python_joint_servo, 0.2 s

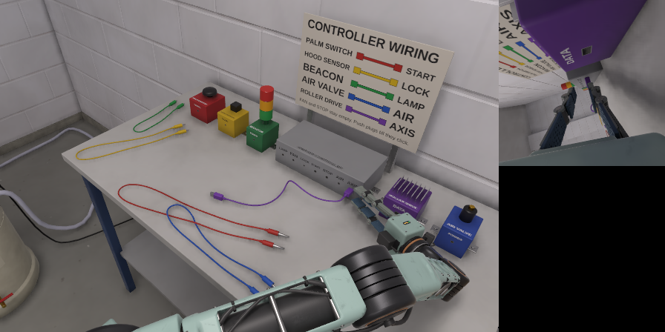R joints 33 78 15 57 73 79 -40, 725 -18 63, 43 90 -8, -7 -6 -100, 29. Torso joints 331. Base. Camera 16 -240 755, 58 50 -65, 66 -75 0
arm.servo_j([0.568, 1.359, 0.267, 0.993, 1.276, 1.381, -0.697])
arm.gripper.move(0.029)
torso.move(0.331)
base.move(0.000, 0.000, 0.000)

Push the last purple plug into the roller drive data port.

arm.servo_j([0.555, 1.271, 0.243, 1.028, 1.251, 1.408, -0.668])
